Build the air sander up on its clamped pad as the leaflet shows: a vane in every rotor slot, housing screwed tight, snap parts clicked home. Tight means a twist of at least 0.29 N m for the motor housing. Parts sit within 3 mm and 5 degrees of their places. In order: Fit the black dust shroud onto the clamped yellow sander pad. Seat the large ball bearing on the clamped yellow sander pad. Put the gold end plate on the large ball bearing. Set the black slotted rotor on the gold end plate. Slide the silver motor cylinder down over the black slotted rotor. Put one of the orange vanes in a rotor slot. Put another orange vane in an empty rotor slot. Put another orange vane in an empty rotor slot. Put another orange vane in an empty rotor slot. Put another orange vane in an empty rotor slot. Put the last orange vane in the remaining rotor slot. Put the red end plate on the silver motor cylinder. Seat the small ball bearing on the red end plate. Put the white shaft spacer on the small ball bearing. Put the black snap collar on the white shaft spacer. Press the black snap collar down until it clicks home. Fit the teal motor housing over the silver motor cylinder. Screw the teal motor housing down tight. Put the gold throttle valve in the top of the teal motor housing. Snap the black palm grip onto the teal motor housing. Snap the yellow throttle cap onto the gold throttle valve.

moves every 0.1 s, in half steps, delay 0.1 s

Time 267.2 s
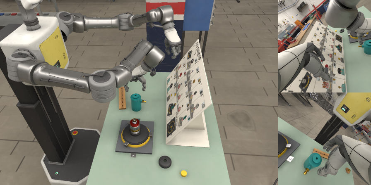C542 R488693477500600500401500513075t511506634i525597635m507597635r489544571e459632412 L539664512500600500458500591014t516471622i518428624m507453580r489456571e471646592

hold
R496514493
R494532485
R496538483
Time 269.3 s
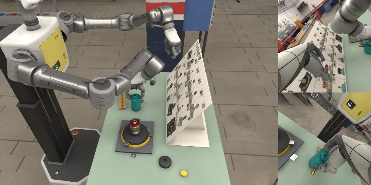C542 R487704473500600500401500513051t513519634i525586635m507586635r489544568e457639410 L539664512500600500458500591014t516471622i518428624m507453580r489456571e471646592

Rt501519497r500500497
Rt501520497m500490498r500501497
Rt501520497r500501497
Rt501520496r500501497
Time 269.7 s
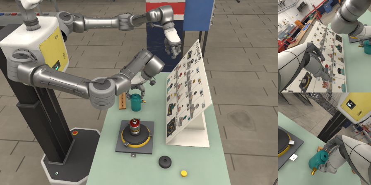C542 R487704473500600500401500513051t513518634i526585636m507584635r489544564e457639410 L538664512500600500458500591014t516471622i518428624m507453580r489456571e471646592

Rt501520496
R497500497t501520496r500501498
Rt501520496
Rt501520497r500502499
Rt501520497
Rt501520496
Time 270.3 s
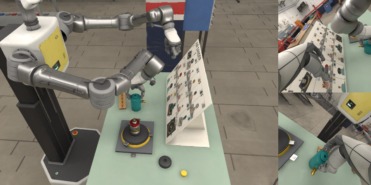C542 R487704473500600500401500513051t513518634i526585636m507584635r489547560e457639410 L538664512500600500458500591014t516471622i518428624m507453580r489456571e471646592

R497492497t501520496
R497478497t501520496
R497458495501502498500t501520496i499490498e504474499
R498440490500506500500t500520496e499462490
R497426478500514500500t500520496e494458475
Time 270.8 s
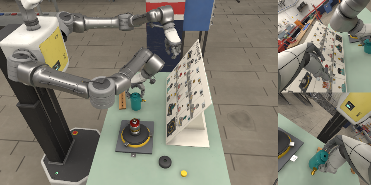C542 R487700473500600500401500514051t513518634i526585636m507585635r489547560e457637409 L539664512500600500458500591014t516471622i518428624m507453580r489456571e471646592

R497416462500522500500t500520497e485456456
R498416443500530500500t500520497e478454444
R497426431500534502500t500520497
R497438422500536502500t500520496
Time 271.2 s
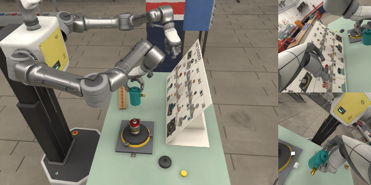C542 R487684465501600500404501529051t513518634i526584635m507584635r489547560e453626399 L539664512500600500458500591014t516471622i518428624m507453580r489456571e471646592

R498448420500536500500t500520496
R498456418500536500500t500520496
R497460416500536502500t500520496e452478440
R498464412500536502500t500520496e451478444
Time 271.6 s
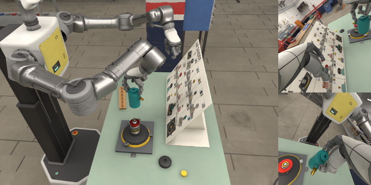C542 R487672448501600500416501554051t513518634i526584635m507584635r489547560e443620383 L539664512500600500458500591014t516471622i518428624m507453580r489456571e471646592

R498466410500534500500t500520496e450478449
R497476416500528500500t500520496e457484459
R497488431500520500500t500520496
R498502451498512500500t500520496
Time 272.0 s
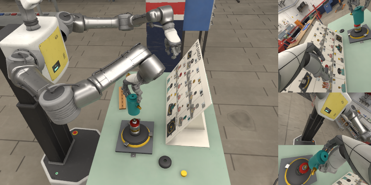C542 R487666431500600500430500571051t513518634i526584635m507584635r489547560e432615371 L538664512500600500458500591014t516471622i518428624m507453580r489456571e471646592

R499512473498508500500t500520496
R499514490t500520496
Rt500520496
Rt500520496
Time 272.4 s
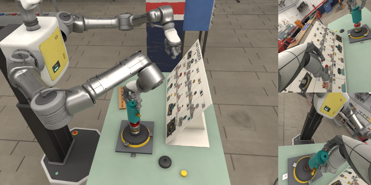C542 R487668422500600500437500577051t513518634i526584635m507584635r489547560e428617368 L538664512500600500458500591014t516471622i518428624m507453580r489456571e471646592

Rt500520496
R496496501t500520496
R496496501t500520496
Rt500520496
R497496505t500520496
Rt500520496
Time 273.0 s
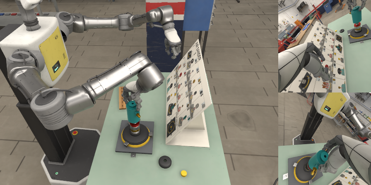C542 R487669421500600500437500577051t513518634i526585635m507584635r489547560e428617368 L538664512500600500458500591014t516471622i518428624m507453580r489456571e471646592

Rt500520496
R496496501t500520496
Rt500520496
Rt500520496
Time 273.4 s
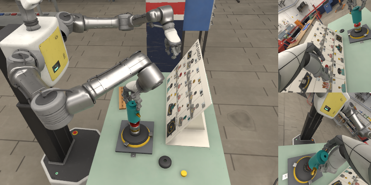C542 R487669422500600500437500577051t513518634i526585635m507584635r489547560e428617368 L538664512500600500458500591014t516471622i518428624m507453580r489456571e471646592

R498500500500502500500t500520496
R500504500t500520496
R500508500t500520496
R498508500t500520496
